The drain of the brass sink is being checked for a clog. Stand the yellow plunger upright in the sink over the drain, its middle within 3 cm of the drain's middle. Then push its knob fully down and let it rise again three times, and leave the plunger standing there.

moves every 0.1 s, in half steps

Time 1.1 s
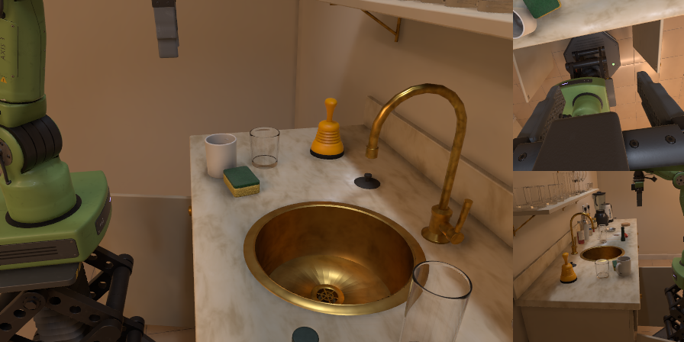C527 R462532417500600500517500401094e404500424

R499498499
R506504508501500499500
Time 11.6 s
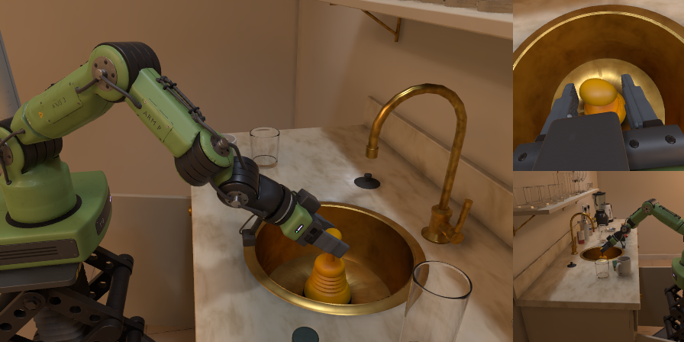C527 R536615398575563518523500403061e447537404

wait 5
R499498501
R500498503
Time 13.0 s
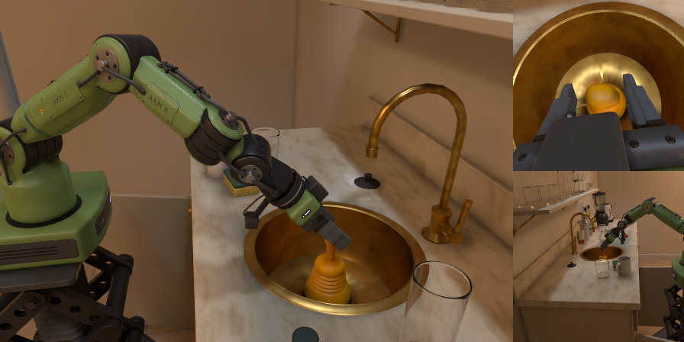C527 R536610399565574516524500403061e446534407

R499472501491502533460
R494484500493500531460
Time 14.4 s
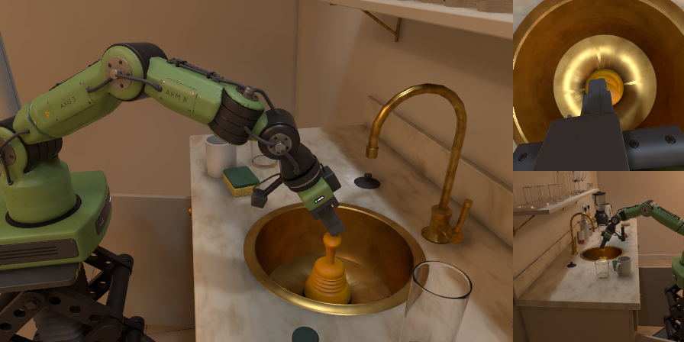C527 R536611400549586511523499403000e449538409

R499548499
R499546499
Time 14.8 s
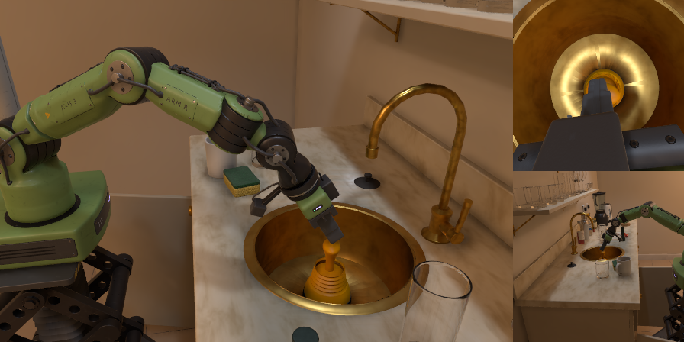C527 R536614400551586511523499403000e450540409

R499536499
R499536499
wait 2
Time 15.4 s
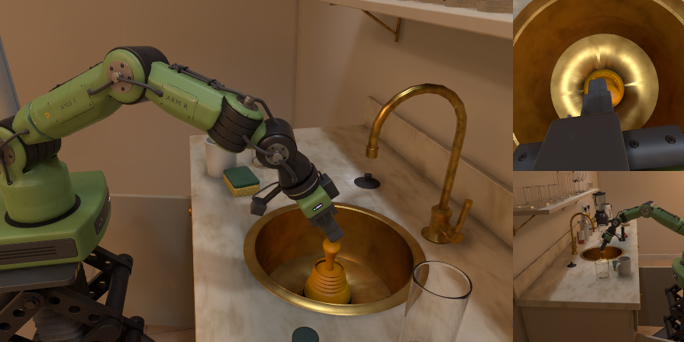C527 R536613400550586511523499403000e450540409

R499478499
R499472499
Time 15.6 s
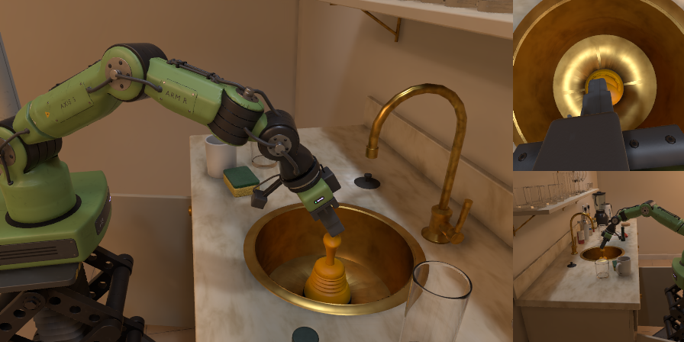C527 R536610400549586511523499403000e449538409

R499474499
R499480499
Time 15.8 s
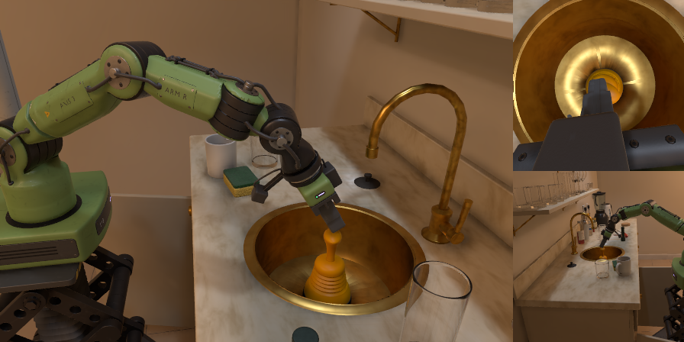C527 R536608399548587511523500403000e449537409

R497498500
R497518500
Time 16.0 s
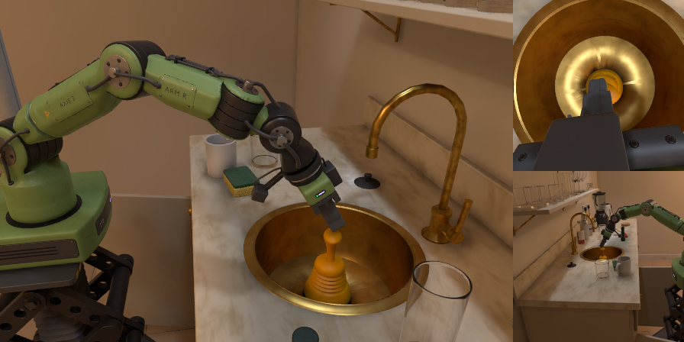C527 R536608399549587511523500403000e449537409

R497536500
R497544500
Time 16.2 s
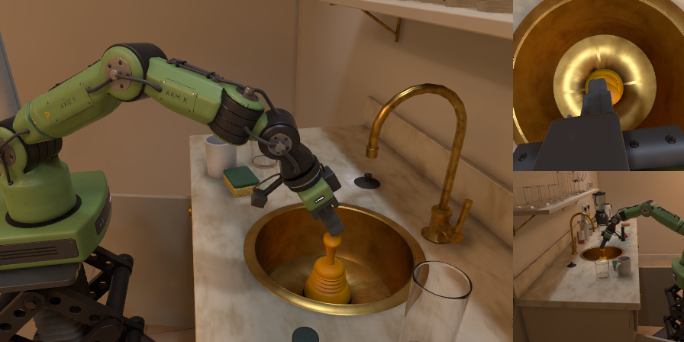C527 R536610399549586511523500403000e449538409

R497548500
R499548501
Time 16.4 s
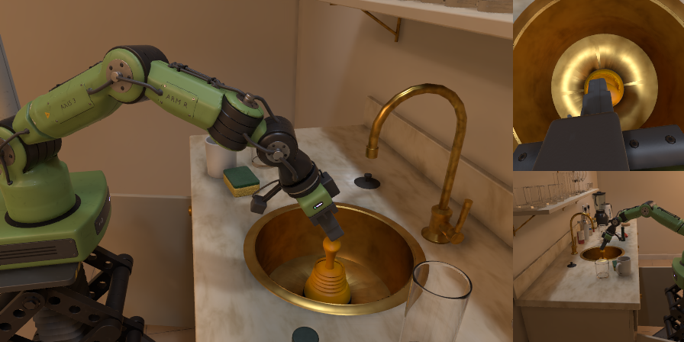C527 R536613399550586511523499403000e450539409

R500544500
R500540500
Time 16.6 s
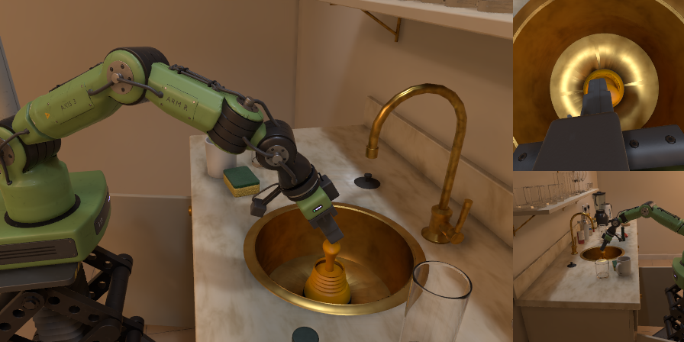C527 R536614399551586511523499403000e450540409

hold
R500532500
R497516500
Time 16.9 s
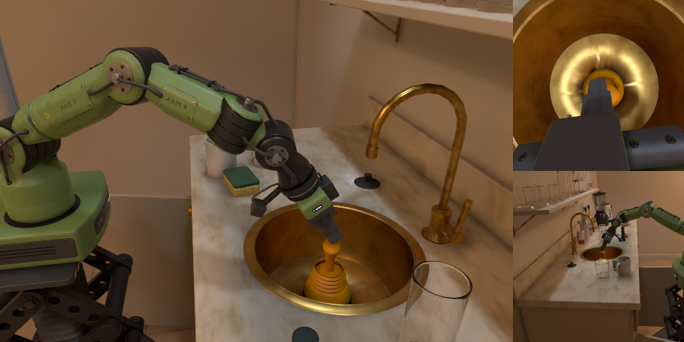C527 R536614399551586511523499403000e450540409

R497494500
R499478501
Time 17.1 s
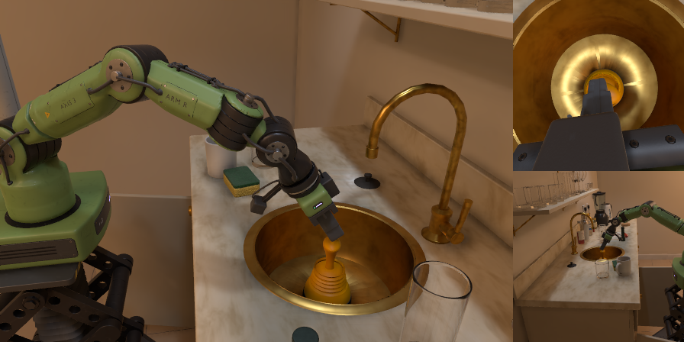C527 R536612399550586511523499403000e450539409

R499472501
R499474501
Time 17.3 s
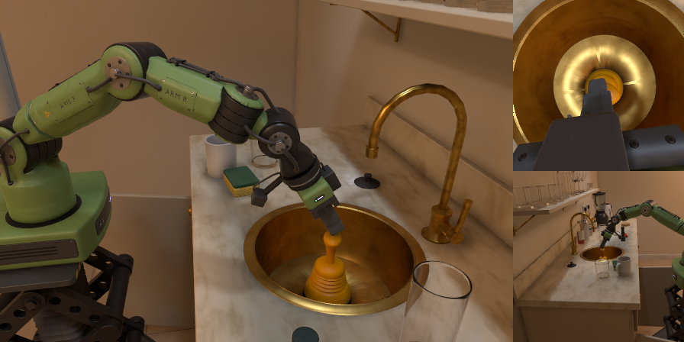C527 R536609399549587511523499403000e449538409

R499482501
R499498499
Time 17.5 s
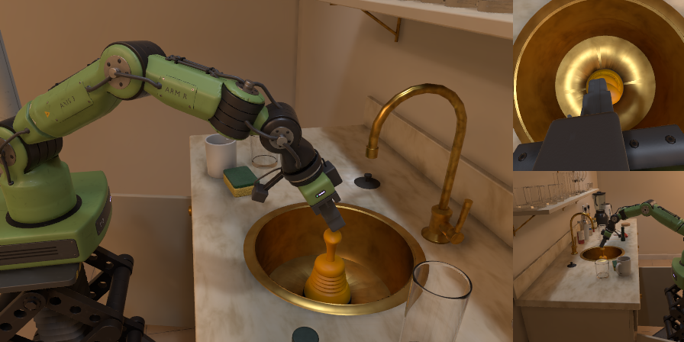C527 R536607400549587511523500403000e449537409

R497518497
R496536499
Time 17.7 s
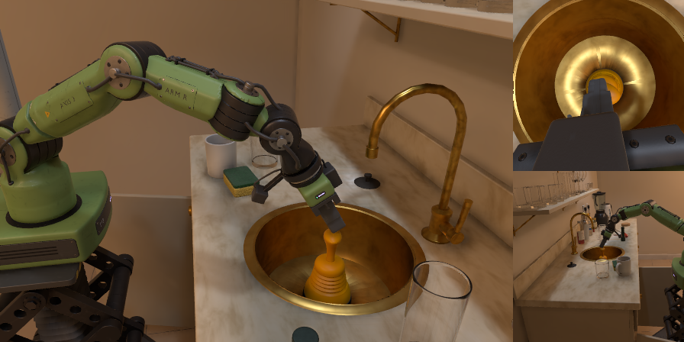C527 R536609400549587511523500403000e449538409

R497544500
R497548500
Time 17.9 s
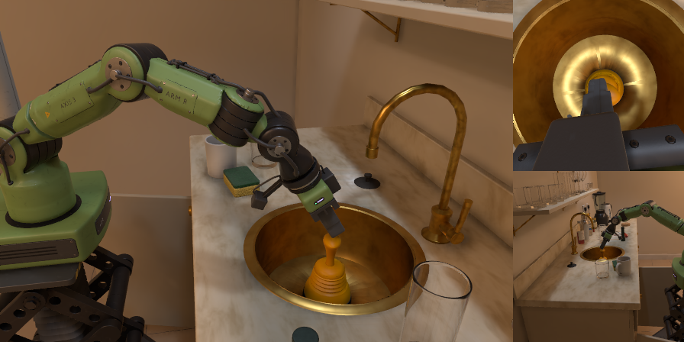C527 R536612400550586511523499403000e450539409

R497546500
R497544500
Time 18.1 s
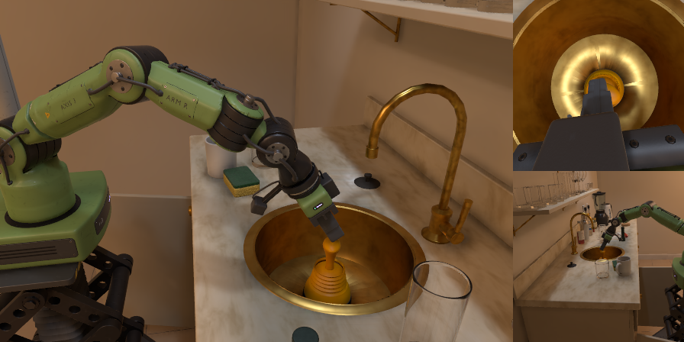C527 R536613400551586511523499403000e450539409

R497540500
R497536500
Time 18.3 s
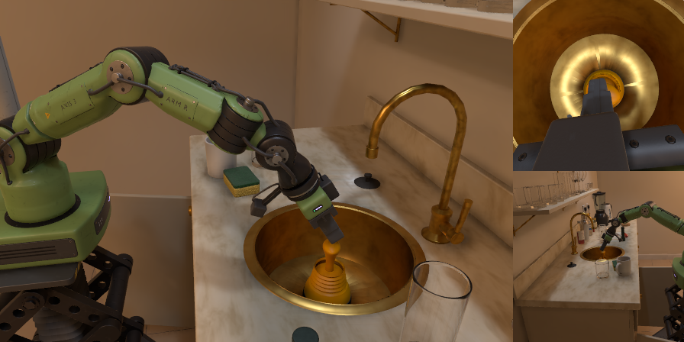C527 R536614400551585511523499403000e450540409

R497536500
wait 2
R497518500
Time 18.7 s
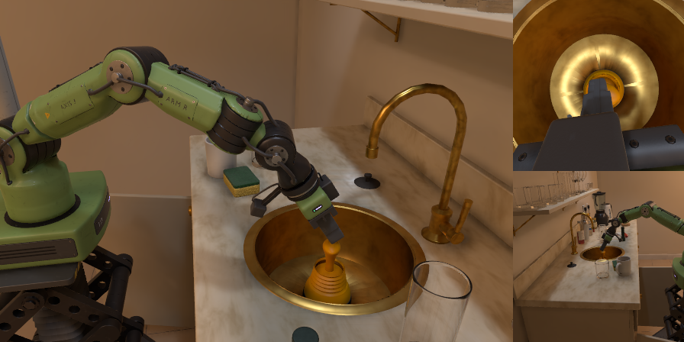C527 R536614400551585511523499403000e450540409

R497498500
R497470500
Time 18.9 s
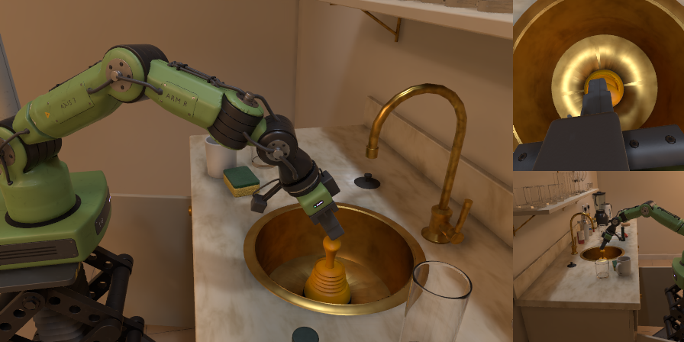C527 R536611400550586511523499403000e450539409

R493450499502500504540
R477438495500500508540
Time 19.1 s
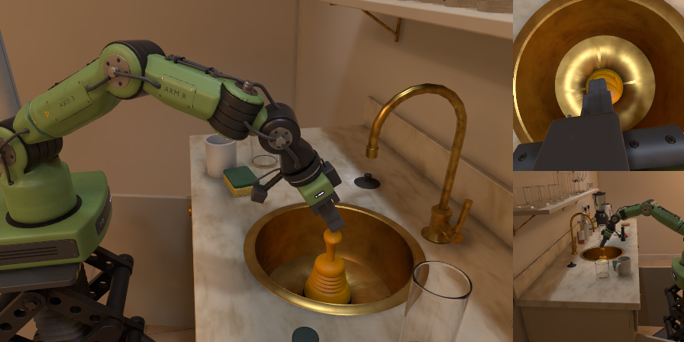C527 R535606399548587511523500403000e449537409

R456430489498500514540
R430438484494500521540
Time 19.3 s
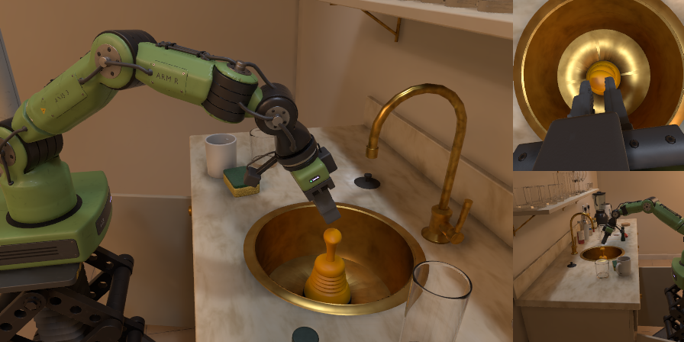C527 R530599398543590510523500403025e446533409

R413454479494500527540
R410464479494500527540
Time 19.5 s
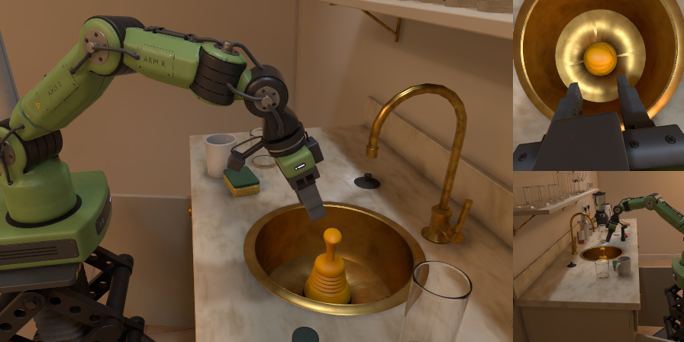C527 R521595396534594508523500403054e442528410

R417468480494500527540
R432472485495498523533
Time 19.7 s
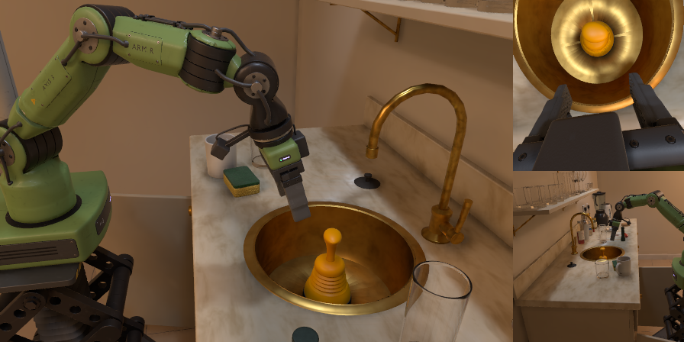C527 R513592394526596506523500403083e439524410

R447478489495498517500
R469488493497500509500
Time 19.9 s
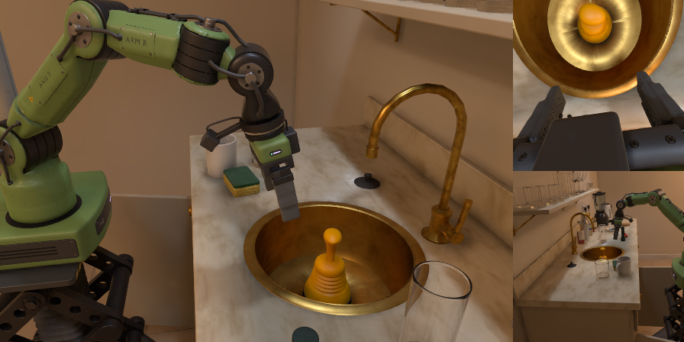C527 R509590393521598505523499403094e438522411

hold
R496500499500500503500
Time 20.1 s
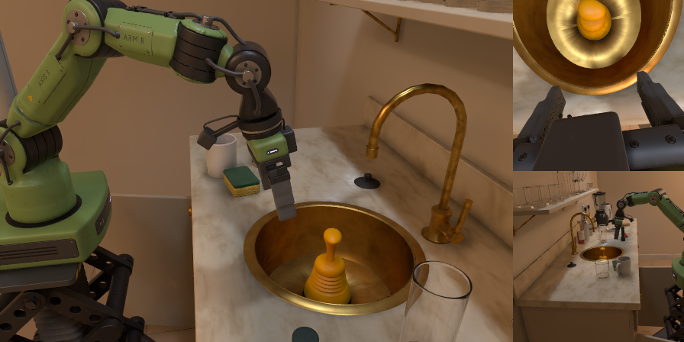C527 R508590393521598505523500403094e437521411

hold
hold
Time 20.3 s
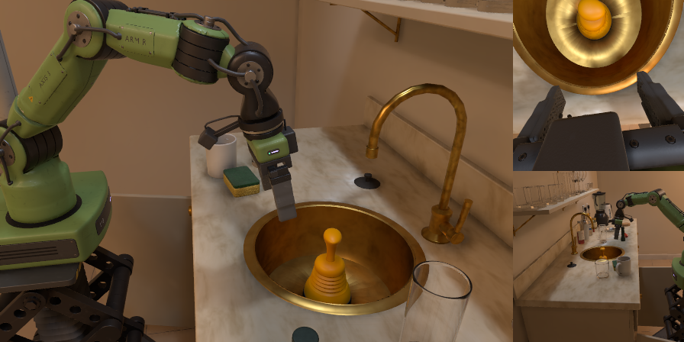C527 R508591393520598505523500403094e437522411

hold
hold
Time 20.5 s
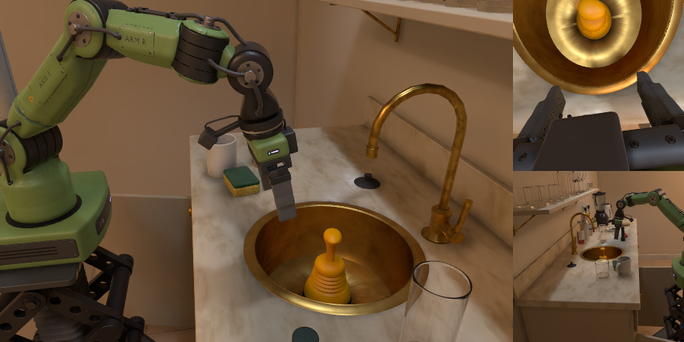C527 R508590393520598505523500403094e437522411

hold
hold
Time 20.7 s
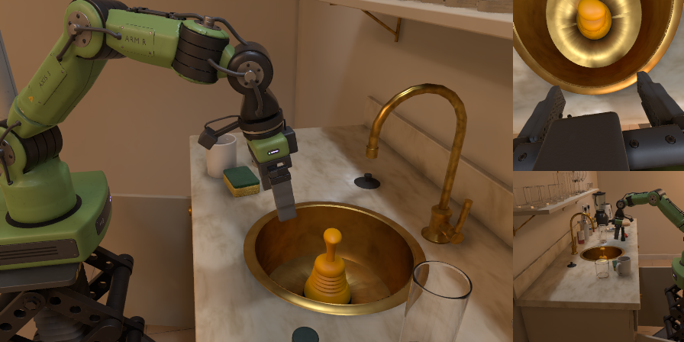C527 R508590393520598505523500403094e437522411

hold
hold
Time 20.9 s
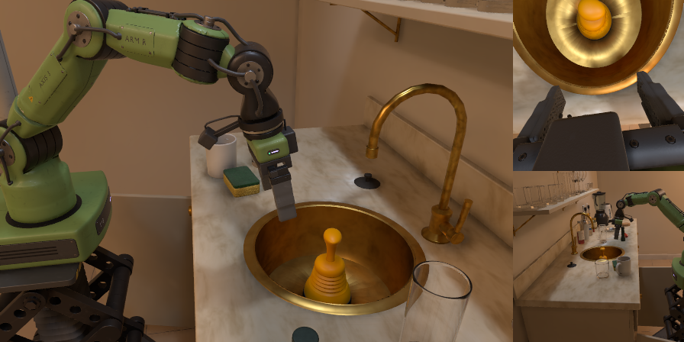C527 R508590393520598505523500403094e437522411

done
